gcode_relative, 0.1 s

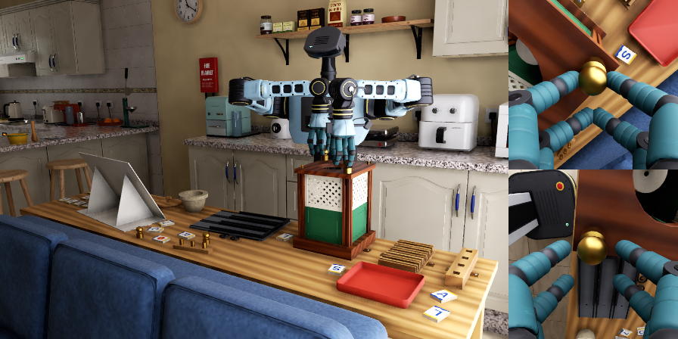R 344 39 302, -1 0 -100, 100 -8 -1, 39, tips 19 -28 131, 19 27 131, -19 27 131, -19 -27 131. L 546 157 301, 0 0 -100, 90 44 0, 19, tips 19 17 129, 19 -18 130, -19 -5 125, -19 5 125. Base. Camera 1861 416 556, -90 -38 -20, -38 92 -2

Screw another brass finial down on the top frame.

T1 G91 G1 X4.3 Y1.8 Z0.6 A0.0 B0.0 C12.2 S33.0
T1 M100 (thumb) 0.0 4.0 -1.0
T1 M100 (index) 0.0 -3.7 0.0
T1 M100 (middle) 0.0 -4.1 -0.1
T1 M100 (ring) 0.0 4.3 -0.1
T2 G91 G1 X-3.8 Y-0.2 Z0.0 A-0.1 B0.0 C-11.8 S4.2
T2 M100 (thumb) 0.2 5.7 3.9
T2 M100 (index) 0.0 -7.7 7.0
T2 M100 (middle) 0.0 -4.8 4.4
T2 M100 (ring) 0.0 4.7 4.3
